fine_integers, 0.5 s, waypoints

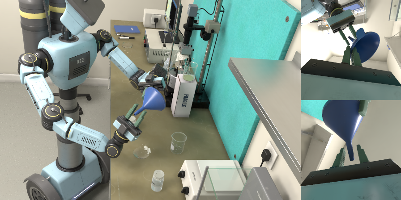R 633 -138 345, 21 43 88, -97 0 23, 36. L 588 -45 343, 39 -92 -5, 86 34 39, 6. Camera 1249 -970 1118, -47 68 -57, 77 63 12
63267,-13848,34480,-1696,5297,15913,3638,58765,-4473,34344,11705,11746,-5879,614

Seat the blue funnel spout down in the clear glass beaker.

62943,-16423,33995,-1784,5413,15902,3634,58915,-4295,34146,11748,11712,-5875,45
